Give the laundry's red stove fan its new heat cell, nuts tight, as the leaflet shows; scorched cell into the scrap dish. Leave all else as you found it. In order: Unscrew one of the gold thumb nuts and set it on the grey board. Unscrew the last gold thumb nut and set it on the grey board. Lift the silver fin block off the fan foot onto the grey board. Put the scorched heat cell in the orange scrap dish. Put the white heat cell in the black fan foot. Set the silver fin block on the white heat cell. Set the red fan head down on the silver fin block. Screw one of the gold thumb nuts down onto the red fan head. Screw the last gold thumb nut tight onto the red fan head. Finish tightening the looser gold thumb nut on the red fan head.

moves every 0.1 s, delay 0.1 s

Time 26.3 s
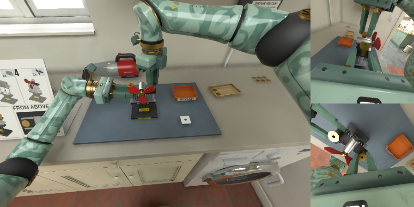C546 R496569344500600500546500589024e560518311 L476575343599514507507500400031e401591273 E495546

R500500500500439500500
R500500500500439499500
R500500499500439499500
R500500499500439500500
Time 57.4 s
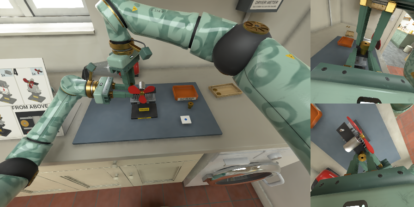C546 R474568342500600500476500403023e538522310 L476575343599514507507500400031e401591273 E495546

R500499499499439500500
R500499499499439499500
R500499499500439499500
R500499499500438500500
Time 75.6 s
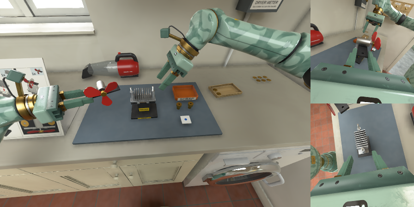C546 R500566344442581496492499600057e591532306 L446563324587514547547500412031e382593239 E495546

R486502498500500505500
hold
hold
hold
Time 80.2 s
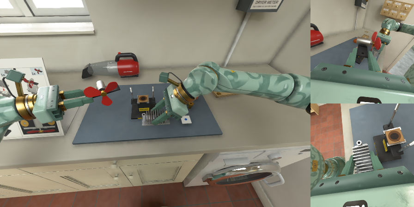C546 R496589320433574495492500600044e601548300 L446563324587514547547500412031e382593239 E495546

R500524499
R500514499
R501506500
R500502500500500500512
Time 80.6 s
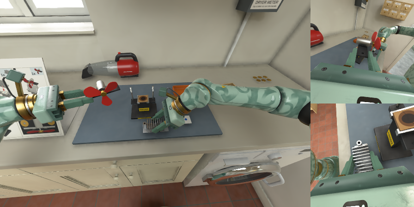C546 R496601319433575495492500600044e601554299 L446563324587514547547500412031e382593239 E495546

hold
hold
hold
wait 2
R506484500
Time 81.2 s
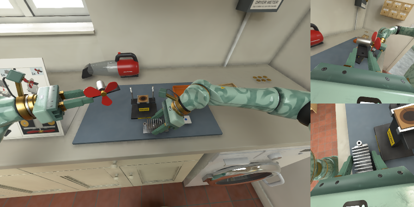C546 R496602320434575495492500600056e601555300 L446563324587514547547500412031e382593239 E495546

R511468501
R513457503
R512455507
R510455515500500498500
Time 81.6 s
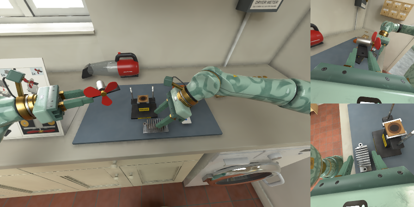C546 R500588321433574495492500600056e604549298 L446563324587514547547500412031e382593239 E495546

R507456524500500497497e494472506
R504457530500499497500
R502460533500500497500
R497468534500500497500
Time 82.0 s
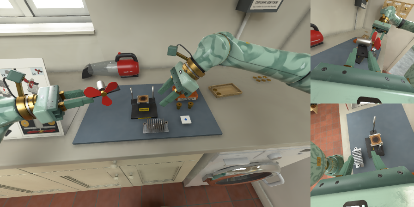C546 R503570331436577495492500600053e602538300 L446563324587514547547500412031e382594239 E495546

R491479533
R484500524
R479517514501500501500
R480524505501501502500
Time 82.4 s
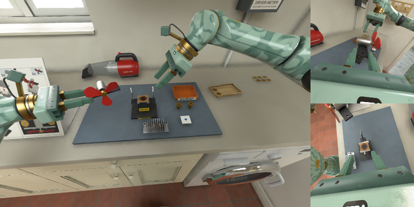C546 R498565343438578494492501600053e593533306 L446563324587514547547500412031e382594239 E495546

R484520500500501502500
R491512498
hold
hold
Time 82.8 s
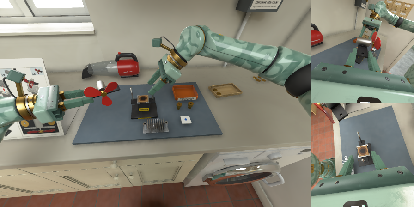C546 R493572344436577495492501600053e588538308 L446563324587514547547500412031e382594239 E495546

hold
R493509499501500501497
R485519498500500502500
R481524497500500503500
R483522498
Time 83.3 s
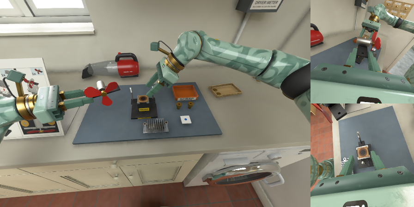C546 R490576343435576495492500600050e586541309 L446563324587514547547500412031e382594239 E495546

R489518498
R494514499500500501500
R498509500
hold
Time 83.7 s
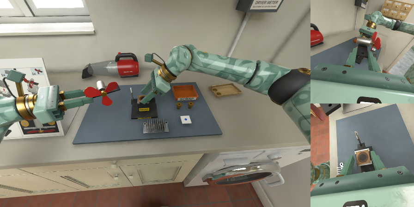C546 R484584343434575495492500600050e583546310 L446563324587514547547500412031e382594239 E495546

R500501499
R500500499500500500485
hold
hold
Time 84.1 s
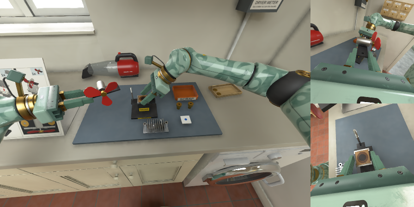C546 R484585343433574495492500600039e583547309 L446563324587514547547500412031e382594239 E495546

R500499499
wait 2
R500483500
R500467500
R500457499
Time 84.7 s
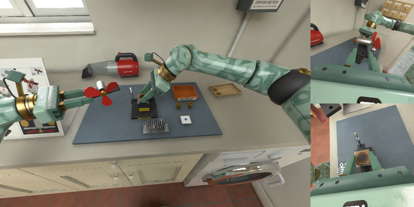C546 R484581343433574495492500600039e583545309 L446563324587514547547500412031e382594239 E495546

R502457499
R511461503500501499500
R523469508
R538483513500502499500
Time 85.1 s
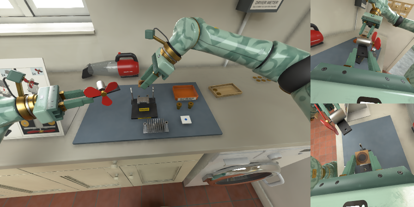C546 R487564344434575496493500600039e584536310 L446563324587514547547500412031e382594239 E495546

R548499518500503498500
R549513522500505498500
R546521525500506498500
R540527527500508499500
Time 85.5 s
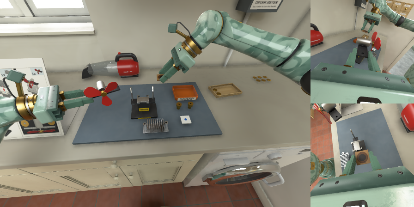C546 R506565352435576499499500600039e594535305 L446563324587514547547500412031e382594239 E495546

R536531530500509500500
R534534531500510501500
R533534530501510501500
R532533529501510501500
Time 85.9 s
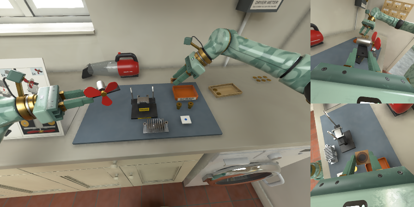C546 R521578365435576507512500599039e599541302 L446563324587514547547500412031e382593239 E495546

R529529526501509501500
R522522520501507501500
R515515514500505501500
R508507507
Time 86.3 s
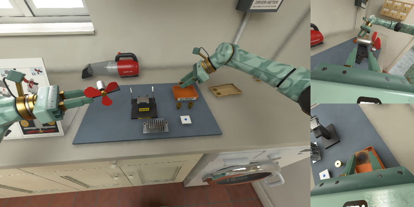C546 R532590374435574515523500597039e600547301 L446563324587514547547500412031e382593239 E495546

hold
hold
hold
hold
R499509497501498500500
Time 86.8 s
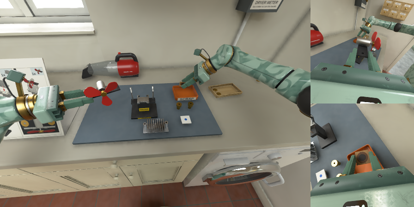C546 R534591376435574516524500597039e600548301 L446563324587514547547500412031e382594239 E495546

R499519496501497500500
R500523496500498500500
R500521498
R500516499
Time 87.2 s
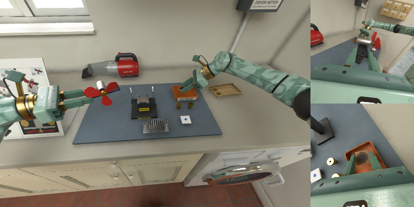C546 R534598375435574514521500598039e599552301 L446563324587514547547500412031e382594239 E495546

R500511499
R500506499
R500503499500499500511
hold
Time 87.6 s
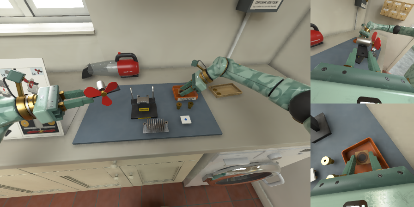C546 R533603374435574514521500598042e599554301 L446563324587514547547500412031e382593239 E495546

R500500500500500500500
hold
hold
hold
R500482499
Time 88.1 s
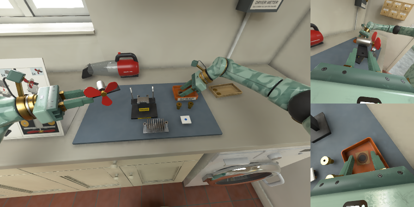C546 R533603375435574514521500598050e598554301 L446563324587514547547500412031e382593239 E495546

R501466497
R501461485500497500500
R501467471500494499500e520481489
R501479457500491499500e526487482
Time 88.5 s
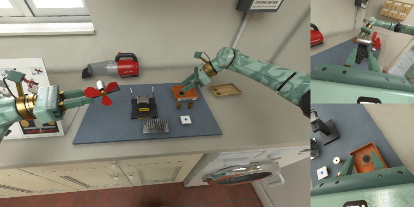C546 R534591371434574513518500598050e602549300 L446563324587514547547500412031e382594239 E495546

R501492447499489500500e527494479
R502499441499488500500
R502499440499488500500
R501500441499488501500
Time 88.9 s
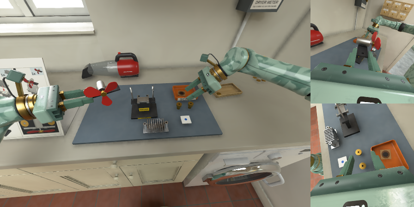C546 R534587349434575503504499600050e613545291 L446563324587514547547500412031e382593239 E495546

R501502445499488501503
R501510462499491501500
R501517480
R500513493
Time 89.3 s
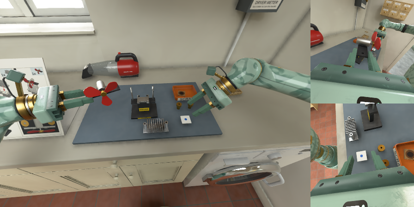C546 R534590330434575494491499600053e621546282 L446563324587514547547500412031e382593239 E495546

R500505498
hold
hold
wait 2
R493512498500501500497
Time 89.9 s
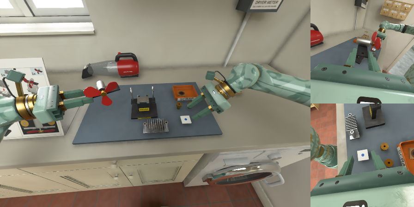C546 R534592329434574493490500600053e621547281 L446563324587514547547500412031e382593239 E495546

R488524496500503500500
R489525497500503500500
R495518499
R498510499
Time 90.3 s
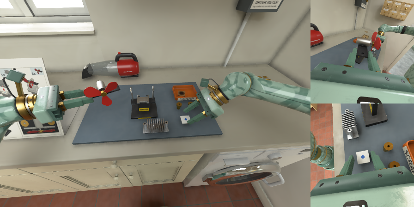C546 R531600329433574495493500600050e620551282 L446563324587514547547500412031e382593239 E495546

R499505499
hold
hold
R500499499500500500460
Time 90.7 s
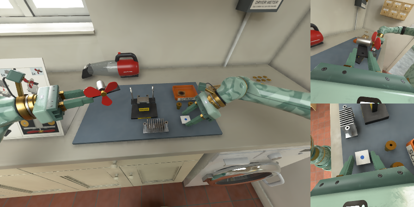C546 R530603329433574495493500600050e619552282 L446563324587514547547500412031e382593239 E495546

R500499499500500500460
R501500500501500500461
hold
R500499499500500500500
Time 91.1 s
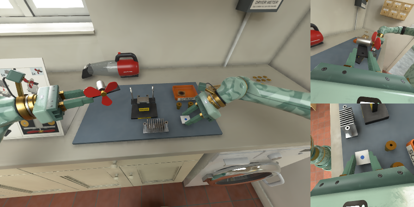C546 R530603329433574496493500600039e619552282 L446563324587514547547500412031e382593239 E495546

hold
hold
hold
R500484500
R499468500
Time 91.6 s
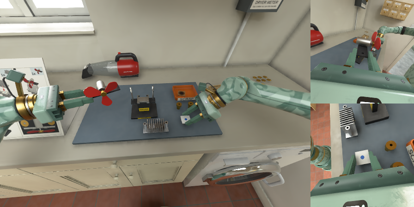C546 R530602328433574496493500600039e620552282 L446563324587514547547500412031e382593239 E495546

R495458502e500481504
R489455505e494483510
R480456508e486485518
R473460510e481486523
